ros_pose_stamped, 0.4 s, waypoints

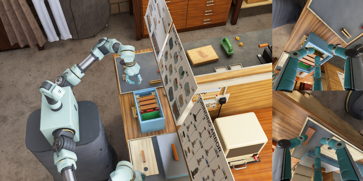R 415 -462 76, 25 3 -97, -4 100 2, 34, tips 0 -39 147, 15 8 147, -16 9 147. L 502 128 202, 12 -11 -99, 37 93 -6, 34, tips 0 40 146, 15 -9 146, -15 -9 147. Base. Camera 414 -936 1527, 5 60 -80, 98 -16 -7
right_pose: {position: {x: 0.4147, y: -0.4622, z: 0.0765}, orientation: {x: -0.017, y: 0.992, z: 0.010, w: 0.128}}
right_gripper: {position: 0.0341}
right_thumb: {thumb_x: 0.0000, thumb_y: -0.0395, thumb_z: 0.1467}
right_index: {index_x: 0.0154, index_y: 0.0084, index_z: 0.1469}
right_middle: {middle_x: -0.0157, middle_y: 0.0090, middle_z: 0.1469}
left_pose: {position: {x: 0.5018, y: 0.1280, z: 0.2021}, orientation: {x: 0.185, y: 0.979, z: -0.045, w: 0.069}}
left_gripper: {position: 0.0344}
left_thumb: {thumb_x: 0.0000, thumb_y: 0.0399, thumb_z: 0.1464}
left_index: {index_x: 0.0154, index_y: -0.0091, index_z: 0.1463}
left_middle: {middle_x: -0.0154, middle_y: -0.0091, middle_z: 0.1467}
base: {forward: 0.0000, left: 0.0000, turn_left: 0.000}

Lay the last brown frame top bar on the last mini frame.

right_pose: {position: {x: 0.4133, y: -0.4769, z: 0.0451}, orientation: {x: 0.000, y: 0.992, z: 0.000, w: 0.129}}
right_gripper: {position: 0.0339}
right_thumb: {thumb_x: 0.0000, thumb_y: -0.0401, thumb_z: 0.1471}
right_index: {index_x: 0.0154, index_y: 0.0083, index_z: 0.1469}
right_middle: {middle_x: -0.0153, middle_y: 0.0089, middle_z: 0.1467}
left_pose: {position: {x: 0.4932, y: 0.1824, z: 0.2119}, orientation: {x: 0.351, y: 0.928, z: -0.069, w: 0.106}}
left_gripper: {position: 0.0343}
left_thumb: {thumb_x: 0.0000, thumb_y: 0.0405, thumb_z: 0.1464}
left_index: {index_x: 0.0156, index_y: -0.0090, index_z: 0.1463}
left_middle: {middle_x: -0.0155, middle_y: -0.0092, middle_z: 0.1467}
